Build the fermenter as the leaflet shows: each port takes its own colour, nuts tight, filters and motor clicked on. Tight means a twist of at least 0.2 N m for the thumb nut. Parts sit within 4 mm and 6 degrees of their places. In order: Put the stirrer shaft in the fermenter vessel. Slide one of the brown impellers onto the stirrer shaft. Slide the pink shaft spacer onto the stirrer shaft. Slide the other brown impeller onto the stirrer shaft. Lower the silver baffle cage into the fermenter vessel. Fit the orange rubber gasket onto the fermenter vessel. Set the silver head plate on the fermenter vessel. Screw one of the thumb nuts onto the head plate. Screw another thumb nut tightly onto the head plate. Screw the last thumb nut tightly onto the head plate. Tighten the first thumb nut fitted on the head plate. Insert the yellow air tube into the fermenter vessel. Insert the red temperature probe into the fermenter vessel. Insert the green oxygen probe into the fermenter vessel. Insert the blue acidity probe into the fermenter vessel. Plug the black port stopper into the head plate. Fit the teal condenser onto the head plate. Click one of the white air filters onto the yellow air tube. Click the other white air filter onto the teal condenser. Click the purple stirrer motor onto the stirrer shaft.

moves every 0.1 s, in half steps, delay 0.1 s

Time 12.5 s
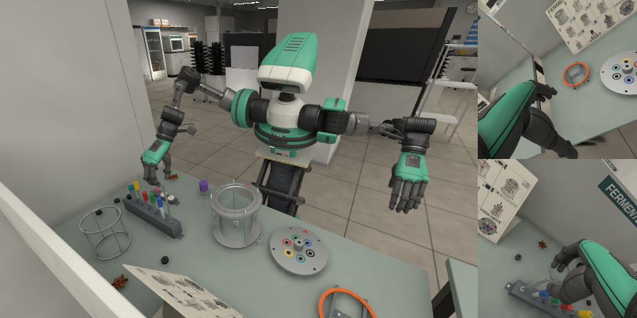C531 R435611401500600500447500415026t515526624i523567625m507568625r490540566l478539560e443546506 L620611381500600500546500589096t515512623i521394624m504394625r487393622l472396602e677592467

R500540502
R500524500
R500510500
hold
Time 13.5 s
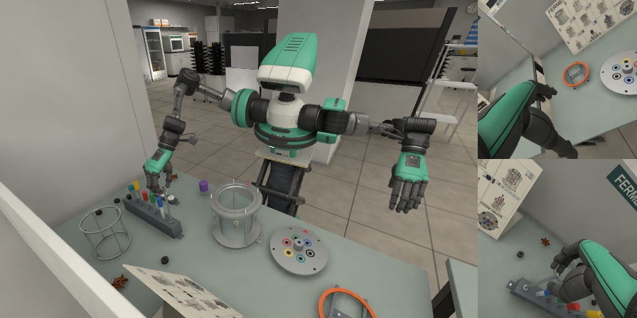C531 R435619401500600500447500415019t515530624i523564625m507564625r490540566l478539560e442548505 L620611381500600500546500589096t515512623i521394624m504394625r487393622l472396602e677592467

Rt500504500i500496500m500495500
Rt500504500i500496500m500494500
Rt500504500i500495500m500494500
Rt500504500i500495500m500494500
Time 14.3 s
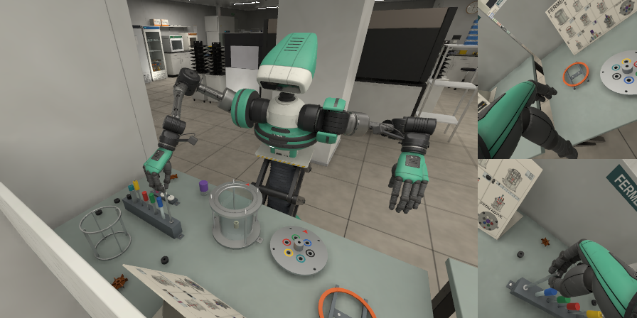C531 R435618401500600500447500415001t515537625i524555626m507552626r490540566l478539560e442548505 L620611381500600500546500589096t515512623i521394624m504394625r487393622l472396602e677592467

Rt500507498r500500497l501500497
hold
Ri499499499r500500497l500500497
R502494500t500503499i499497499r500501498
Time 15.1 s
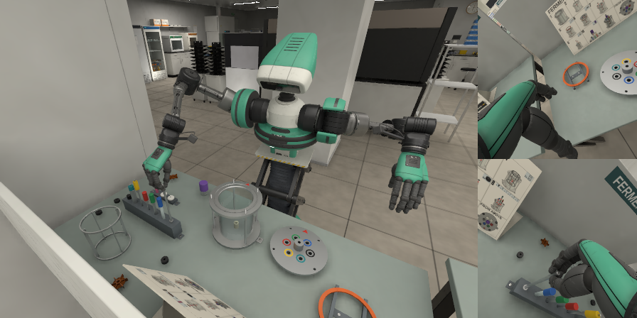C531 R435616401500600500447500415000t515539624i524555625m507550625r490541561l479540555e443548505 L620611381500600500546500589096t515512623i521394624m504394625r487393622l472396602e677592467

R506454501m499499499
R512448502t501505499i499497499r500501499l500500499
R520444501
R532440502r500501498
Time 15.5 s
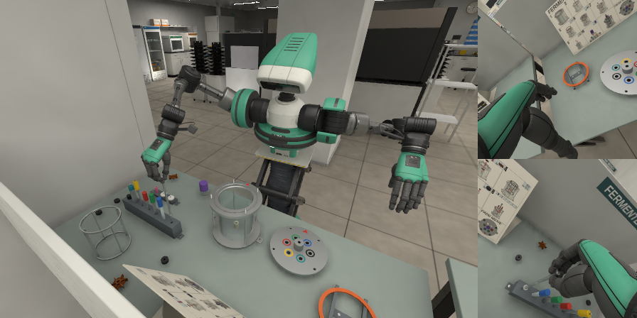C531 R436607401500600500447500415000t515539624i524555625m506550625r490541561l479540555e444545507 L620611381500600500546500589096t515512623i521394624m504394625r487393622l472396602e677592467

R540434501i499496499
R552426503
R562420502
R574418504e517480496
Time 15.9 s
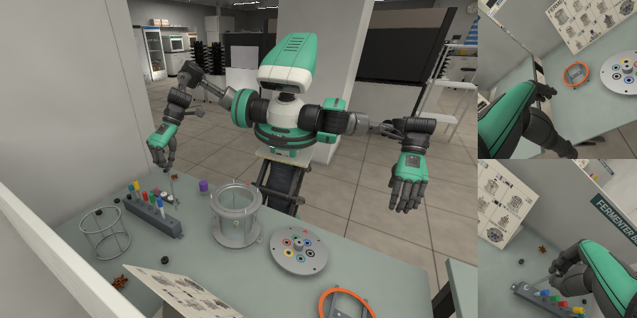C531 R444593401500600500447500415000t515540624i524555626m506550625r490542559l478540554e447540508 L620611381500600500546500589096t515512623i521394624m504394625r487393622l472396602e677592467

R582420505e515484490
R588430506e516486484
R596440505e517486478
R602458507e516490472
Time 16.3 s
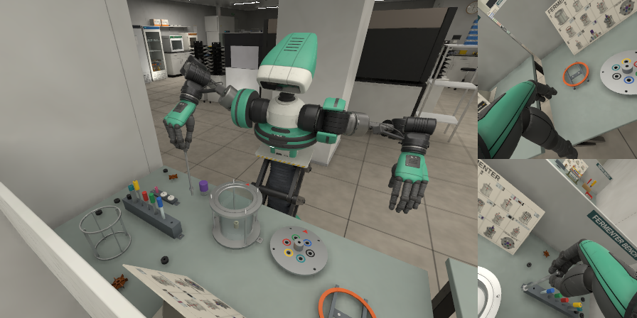C531 R461577402500600500447500415000t515540624i524555626m506550625r490542559l478540554e451536506 L620611381500600500546500589096t515512623i521394624m504394625r487393622l472396602e677592467

R604472508e520488472
R598490507e518492468
R592502506e511504463
R574514506e496524455
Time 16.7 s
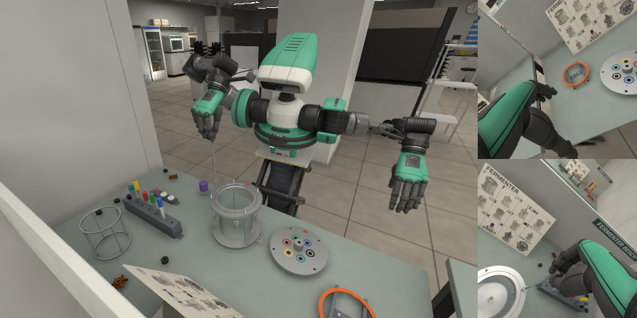C531 R483571404500600500447500415000t515540624i524555626m506550625r490542559l478540554e455533500 L621611381500600500546500589096t515512623i521394624m504394625r487393622l472396602e677592467

R556524505e476562436
R536528503500500498500e469582431
R522538501500502498500e481552461
R516550502e495512491
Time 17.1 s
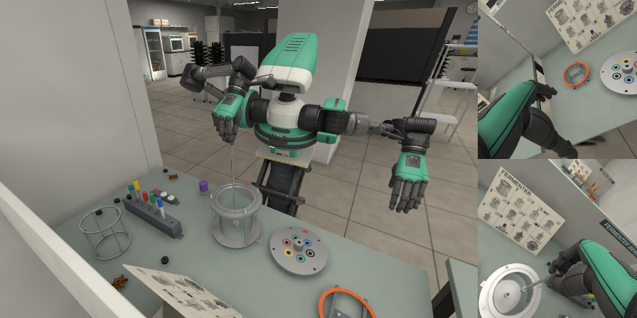C531 R495575405500600500447500415000t515540624i524555626m506550625r490542559l478540554e452544488 L621611381500600500546500589096t515512623i521394624m504394625r487393622l472396602e677592467

R514560502500498500500
R508570503t500504499i499495498
R502580500
R498582498e489528491
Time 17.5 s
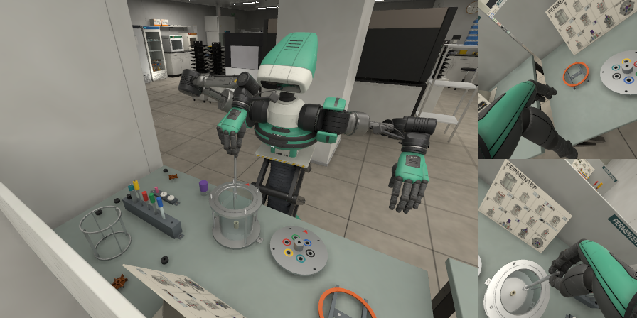C531 R498587405500600500447500415000t515540624i524555625m506550625r490542559l478540554e450547487 L621611381500600500546500589096t515512623i521394624m504394625r487393622l472396602e677592467

R498578498i499498499m500498499e487530492
R500570500e491526491
R500556502e497520490
R500540502e499512494
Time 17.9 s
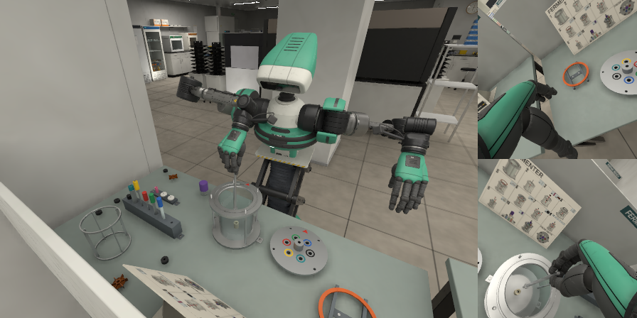C531 R498604405500600500447500415000t515540624i523555625m506549624r490542559l478540554e448553485 L620611381500600500546500589096t515512623i521394624m504394625r487393622l472396602e677592467

R500528502e499510496
R500516500e498506498
Re500502498
hold
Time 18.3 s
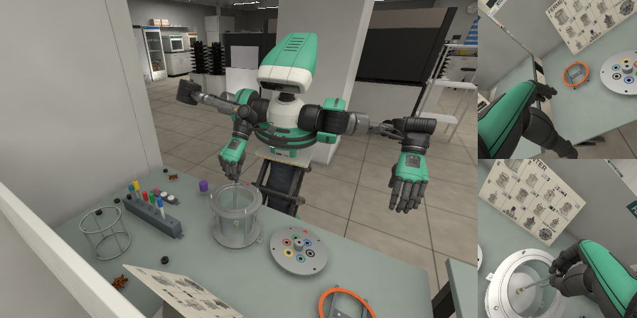C531 R498611405500600500447500415000t515540624i523555625m506549624r490542559l478540554e447555484 L620611381500600500546500589096t515512623i521394624m504394625r487393622l472396602e677592467

hold
hold
R500502502
R502506502
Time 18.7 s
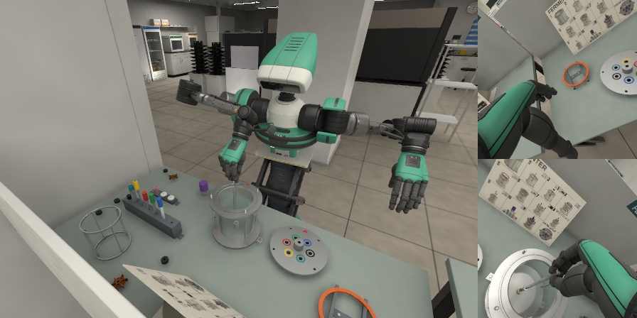C531 R498611405500600500447500415000t515540624i523555625m506549624r490542559l478540554e447555484 L620611381500600500546500589096t515512623i521394624m504394625r487393622l472396602e677592467

R504510503
R503512504
R503516504
R503520504
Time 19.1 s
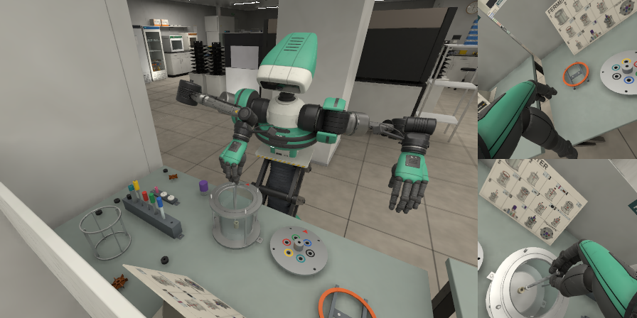C531 R499613406500600500448500415000t515540624i523555625m506549624r490542559l478540554e447556484 L620611381500600500546500589096t515512623i521394624m504394625r487393622l472396602e677592467

R502522502
R500520502
R498518502500500498500
R494522503501500496500
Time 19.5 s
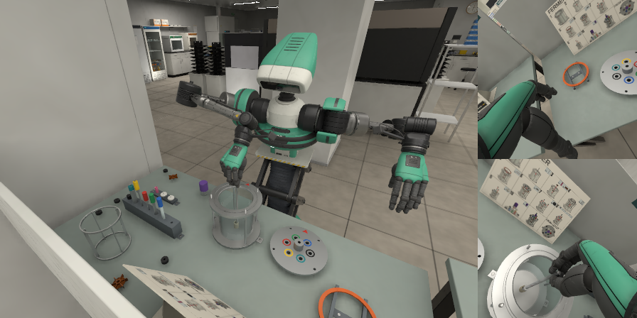C531 R499617406500600500448500415000t515540624i523555625m506548624r490542559l478540554e447557483 L620611381500600500546500589096t515512623i521394624m504394625r487393622l472396602e677592467

R492524503499500496500e495500509
R494522503e501494504
R496518501500500498500e497500504
R496516499500500498500e498506500
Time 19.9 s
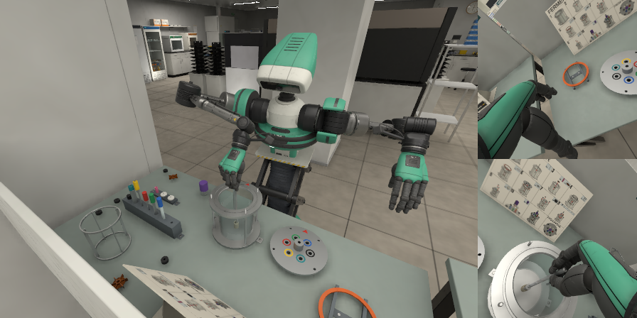C531 R498622407502600499447500415000t515540624i523555625m506548624r490542559l478540554e446557484 L620611381500600500546500589096t515512623i521394624m504394625r487393622l472396602e677592467

R496514499500500498500
R498510502
hold
hold
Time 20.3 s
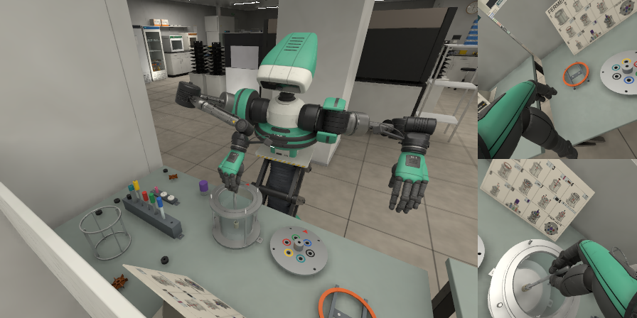C531 R497624407504600499448501415000t515540624i523555625m506548624r490542559l478540554e446558485 L620611381500600500546500589096t515512623i521394624m504394625r487393622l472396602e677592467

hold
R500500500
R498496500
R498494500
R496490497
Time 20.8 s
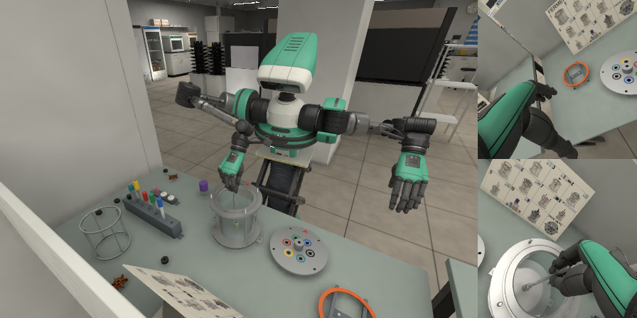C531 R497624407504600499448501415000t515540624i523555625m506548624r490542559l478540554e446558485 L620611381500600500546500589096t515512623i521394624m504394625r487393622l472396602e677592467

R496488497
R496488499
R496492499
R496494497
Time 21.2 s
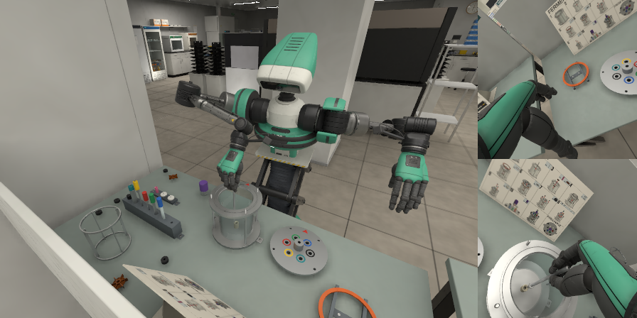C531 R497622406504600499447501415000t515540624i523555625m506548624r490542559l478540554e446557485 L620611381500600500546500589096t515512623i521394624m504394625r487393622l472396602e677592467

hold
R500498500
hold
hold
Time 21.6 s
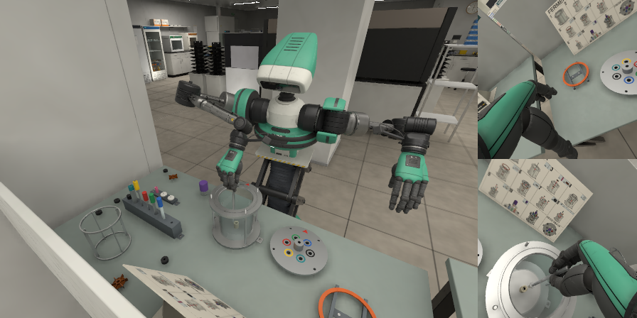C531 R496622406504600499448501415000t515540624i523555625m506548624r490542559l478540554e445557486 L620611381500600500546500589096t515512623i521394624m504394625r487393622l472396602e677592467

R502500502
hold
R504500501
R506500501
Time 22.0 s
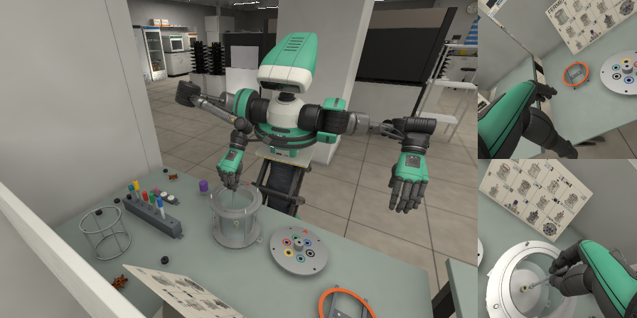C531 R497622406504600499448501415000t515540624i523555625m506548624r490542559l478540554e446557486 L620611381500600500546500589096t515512623i521394624m504394625r487393622l472396602e677592467

R508500503
R510502503
R508502503
R506500503
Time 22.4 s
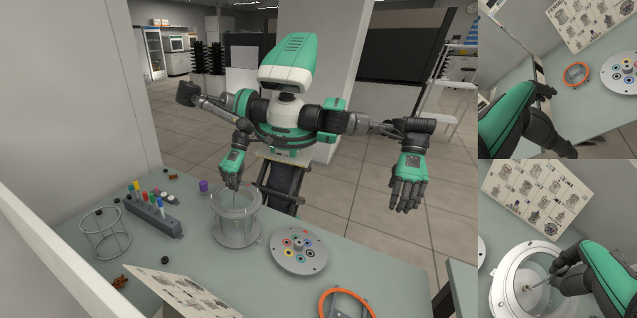C531 R498622407504600499448501415000t515540624i523555625m506548624r490542559l478540554e446557485 L620611381500600500546500589096t515512623i521394624m504394625r487393622l472396602e677592467

R504500503
R504500501
hold
hold
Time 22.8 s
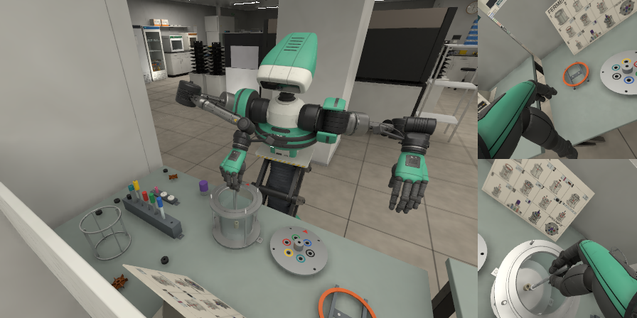C531 R499623407504600499447501415000t515540624i523555625m506548624r490542559l478540554e447556484 L620611381500600500546500589096t515512623i521394624m504394625r487393622l472396602e677592467

hold
hold
hold
hold
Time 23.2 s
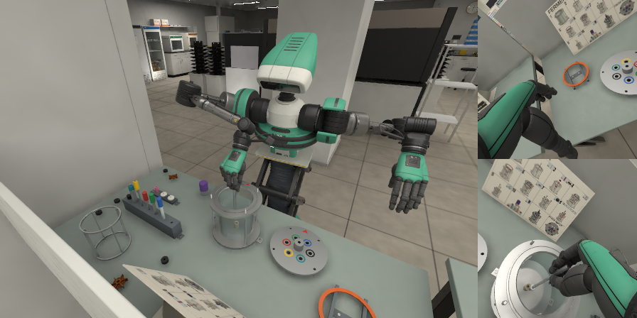C531 R499623407504600499448501415000t515540624i523555625m506548624r490542559l478540554e447556484 L620611381500600500546500589096t515512623i521394624m504394625r487393622l472396602e677592467

hold
hold
hold
hold
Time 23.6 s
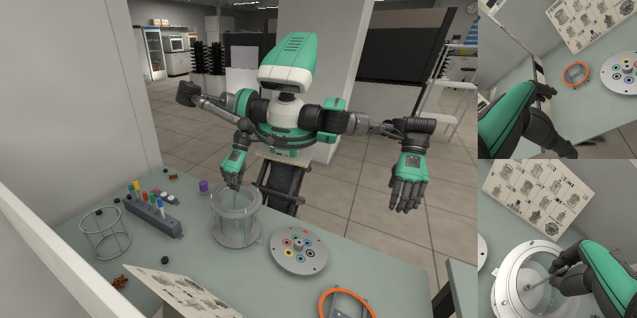C531 R499623407504600499448501415000t515540624i523555625m506548624r490542559l478540554e447557484 L620611381500600500546500589096t515512623i521394624m504394625r487393622l472396602e677592467

hold
hold
hold
hold
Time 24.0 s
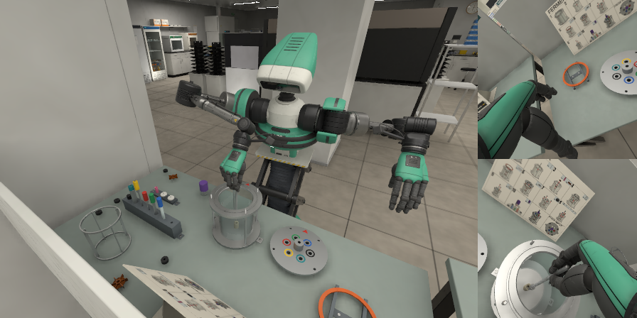C531 R499623407504600499448501415000t515540624i523555625m506548624r490542559l478540554e447557484 L620611381500600500546500589096t515512623i521394624m504394625r487393622l472396602e677592467

hold
hold
hold
hold
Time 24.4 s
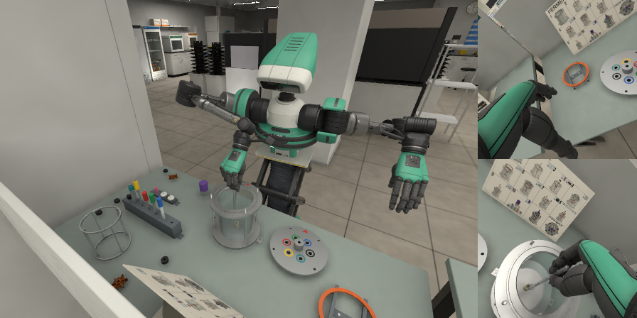C531 R499623407504600499448501415000t515540624i523555625m506548624r490542559l478540554e447557484 L620611381500600500546500589096t515512623i521394624m504394625r487393622l472396602e677592467

hold
R500500498
hold
R500500498
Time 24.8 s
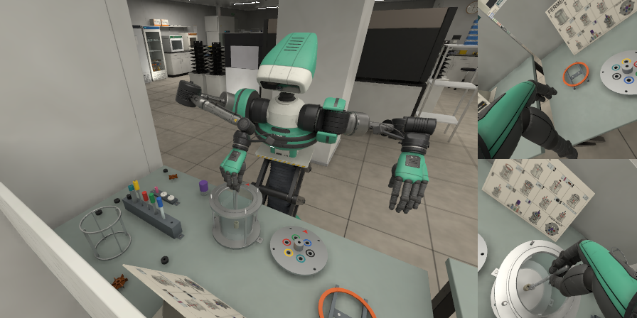C531 R499623407504600499448501415000t515540624i523555625m506548624r490542559l478540554e447557484 L620611381500600500546500589096t515512623i521394624m504394625r487393622l472396602e677592467

R500500498
R501502496
hold
R500500498
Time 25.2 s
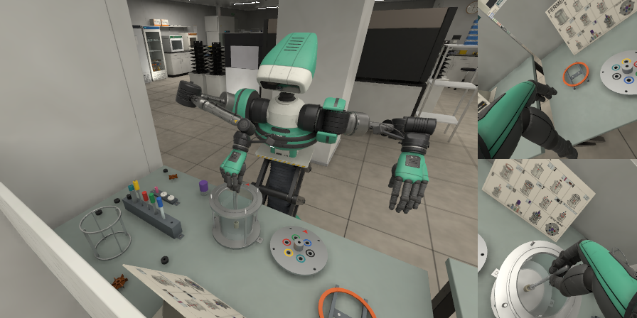C531 R499623406504600499448501415000t515540624i523555625m506548624r490542559l478540554e447557483 L620611381500600500546500589096t515512623i521394624m504394625r487393622l472396602e677592467

R498500498
hold
R500500498
hold
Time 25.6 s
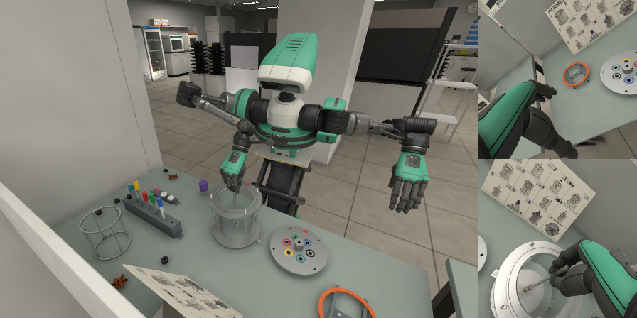C531 R499623405504600499447501415000t515540624i523555625m506548624r490542559l478540554e447557483 L620611381500600500546500589096t515512623i521394624m504394625r487393622l472396602e677592467

hold
hold
hold
R502500502
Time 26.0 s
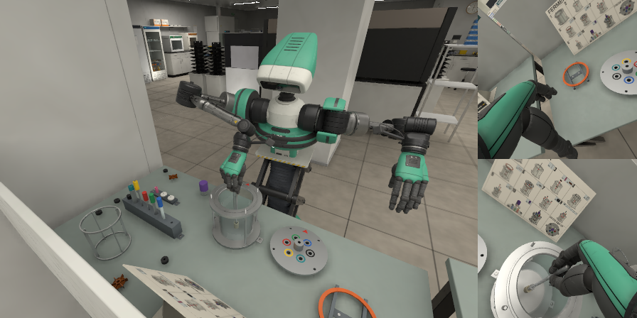C531 R499624405504600499448501415000t515540624i523555625m506548624r490542559l478540554e447557483 L620611381500600500546500589096t515512623i521394624m504394625r487393622l472396602e677592467

R502504502
R500508500
R500510502
R498510502498500498500
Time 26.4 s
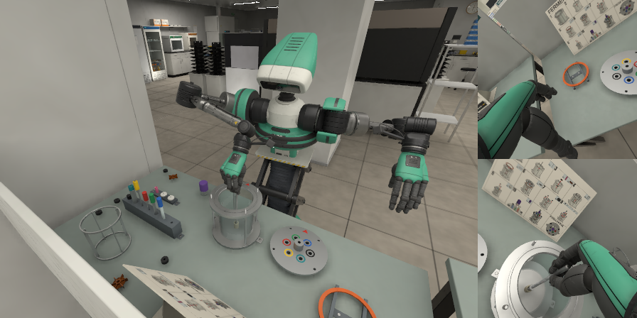C531 R499625405504600499448501415000t515540624i523555625m506548624r490542559l478540554e447557483 L620611381500600500546500589096t515512623i521394624m504394625r487393622l472396602e677592467

R496512503497500496500
R495514505
R495514505499500496500
R495514505497500496500
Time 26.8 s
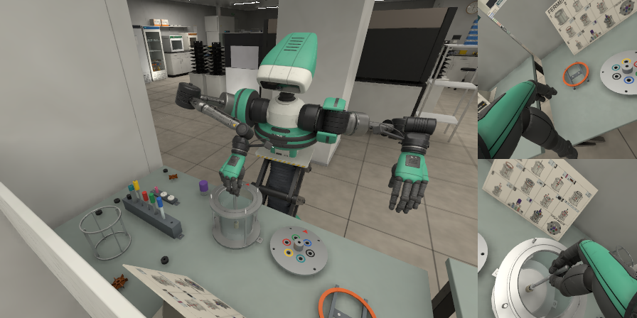C531 R499628406506600498448501415000t515540624i523555625m506548624r490542559l478540554e446559484 L620611381500600500546500589096t515512623i521394624m504394625r487393622l472396602e677592467

R496514503
R496512501
R498508500
R500506500
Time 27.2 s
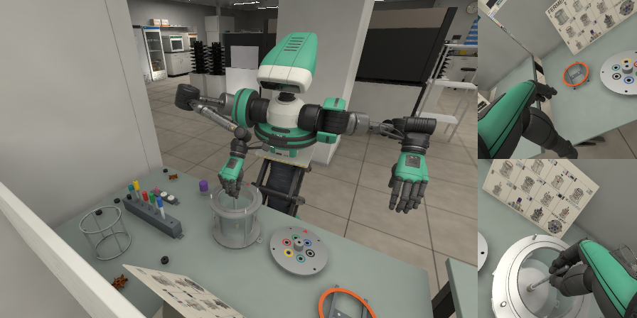C531 R498631407508600496448501415000t515541624i523555625m506548624r490542559l478540554e445560485 L620611381500600500546500589096t515512623i521394624m504394625r487393622l472396602e677592467

R500504502
hold
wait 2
Rt500502499i500499500m501502501r500500501
Rt500495500i500505500m501510502r500500502l501500502
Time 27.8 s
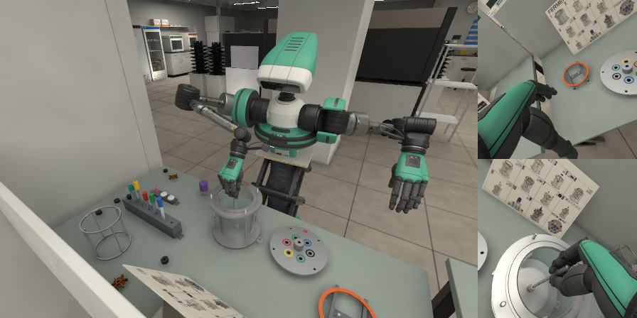C531 R498631407508600496448501415000t515541624i523555625m506548624r490542559l478540554e444560485 L620611381500600500546500589096t515512623i521394624m504394625r487393622l472396602e677592467

Rt500486501i501511501m501516502r500498506l500500503
Rt500484501i500511500m501520502l500500503
Ri500511500m500515501r500499504l500500503
Ri500506500m499507500r500500502
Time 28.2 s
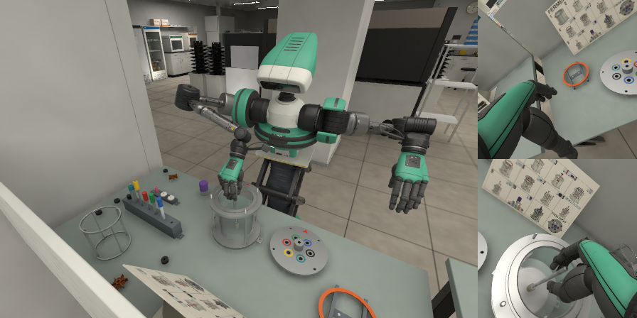C531 R498631407508600496448501415023t515527625i524565626m507566626r490540564l478540557e444561485 L620611381500600500546500589096t515512623i521394624m504394625r487393622l472396602e677592467

hold
Rl500499501
Ri500499500
hold
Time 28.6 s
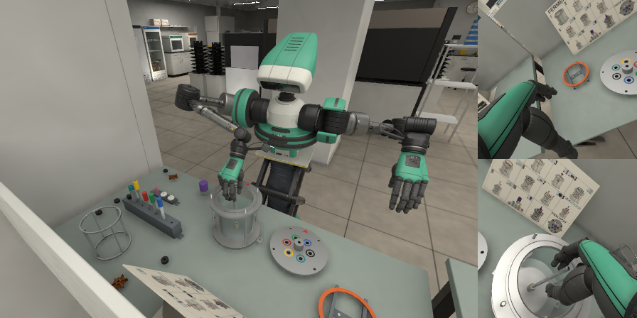C531 R498631407508600496448501415031t515524625i524570626m506570625r490540566l478539559e444561485 L620611381500600500546500589096t515512623i521394624m504394625r487393622l472396602e677592467

R500490500
R500472500e495496509
R500452500
R500440502
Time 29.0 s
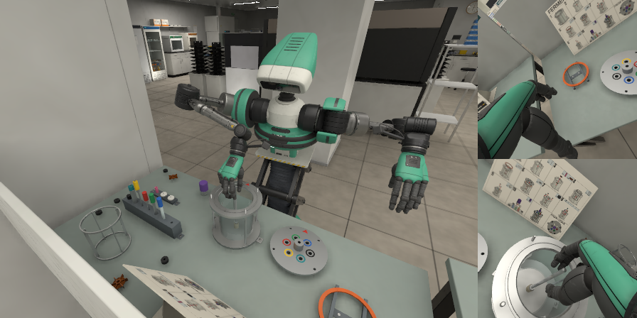C531 R498627407508600496448501415030t515524625i524569626m506570625r490540566l478539559e444560485 L620611381500600500546500589096t515512623i521394624m504394625r487393622l472396602e677592467

R500440500
R500448500
R500466500
R500484500500500498500
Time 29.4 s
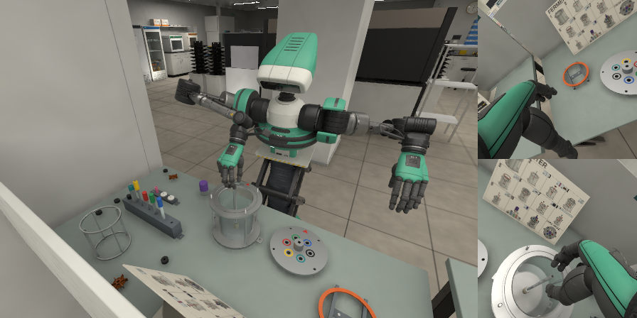C531 R498616407508600496447501415030t515524625i524569626m506570625r490540566l478539559e445555488 L621611381500600500546500589096t515512623i521394624m504394625r487393622l472396602e677592467

hold
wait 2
Rt500499500i500502500m500499499
Rt499492501i498511502m500491494
Rt500479502i497523502m499478478
